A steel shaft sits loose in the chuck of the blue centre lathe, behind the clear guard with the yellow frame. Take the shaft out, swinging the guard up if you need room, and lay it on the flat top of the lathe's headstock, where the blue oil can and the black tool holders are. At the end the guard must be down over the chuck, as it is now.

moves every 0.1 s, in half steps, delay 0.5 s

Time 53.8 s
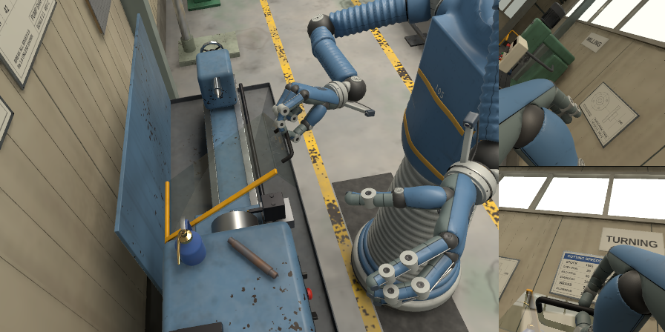C550 R505705453430540441454412495000t529556677i533587677m511572601r481569590e555712604 L536657338402518497498509600154t526517696i537333699m507332700r478331694e630579446

R533636509499500513500e536568488
R526638508499500513500e535562484
R519632507499498513500t504517492i502487495e532558479
R512624508501500513500e529550476
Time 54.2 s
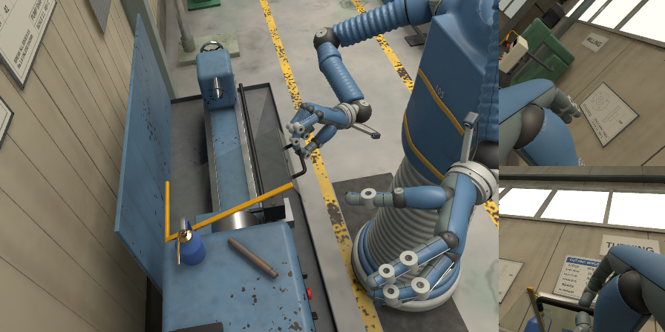C550 R513726454426533441462407496000t529556677i533587677m511572601r481569590e562728605 L536657338402518497498509600154t526517696i537333699m507332700r478331694e630579446

R507610506502500510500e524542476
R502594505501500508500e521536473
R500576504
R498562505502500504500
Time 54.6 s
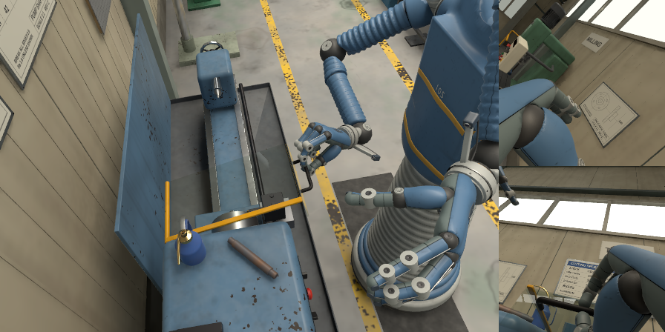C550 R518748454423525441471404498000t529556677i533587677m511572601r481569590e568740604 L536657338402518497498509600154t526517696i537333699m507332700r478331694e630579446

R498542505
hold
hold
hold
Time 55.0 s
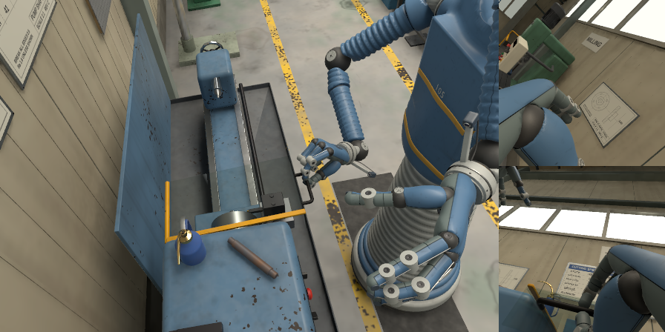C550 R519765455422518440479402498000t529556677i533587678m511572601r481569590e573748599 L536657338402518497498509600154t526517696i537333699m507332700r478331694e630580446

hold
Rt503513493i503484491
Rt502510496i502488494
Rt501503499i501495498
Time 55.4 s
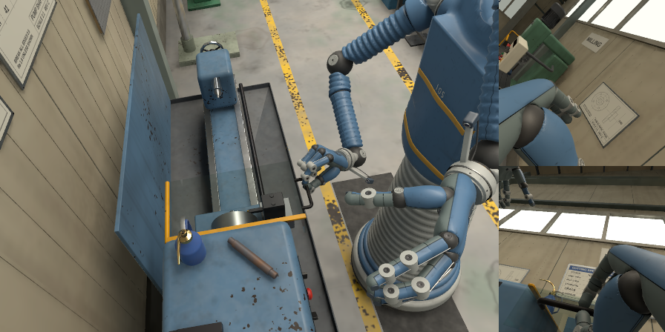C550 R520771455422516440481402499000t530558676i533589679m511572601r481569590e575751597 L536657338402518497498509600154t526517696i537333699m507332700r478331694e630580446

Rt500499500i500500501
Rt500497500i500501500
Rt500496500i500502499
Rt500495500i500502499
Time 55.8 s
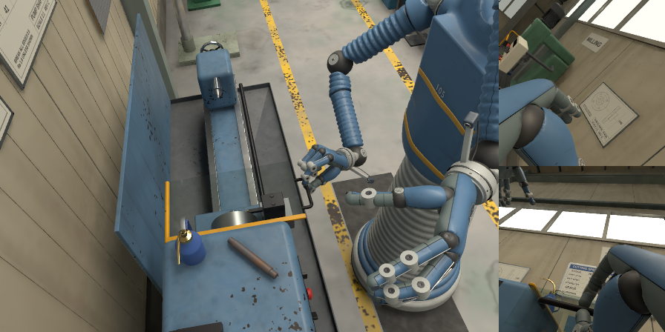C550 R520772455422517440480402498000t531559675i533590679m511572601r481569590e575751597 L536657338402518497498509600154t526517696i537333699m507332700r478331694e630580446

Rt499488501i498512498m500498508r500497507
R497498503t499486500i498518497m500497512r500495510
Rt499490501i498514498m499499513r500496511
Ri500504500m499500509r500499509
Ri500498501m500501506
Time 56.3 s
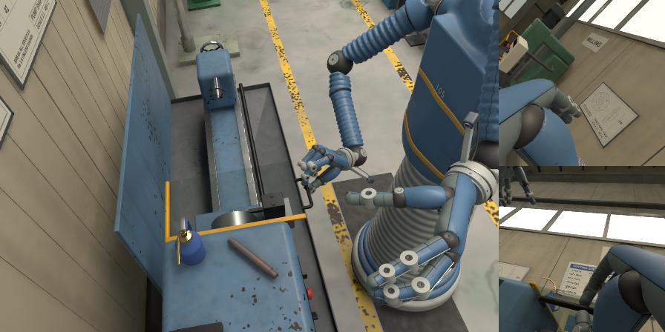C550 R520772455422518440480402498002t531556675i532594680m511572601r481569590e575751597 L536657338402518497498509600154t526517696i537333699m507332700r478331694e630580446

Ri500497501r500501503
Rm500500502r500500502
hold
R504496505
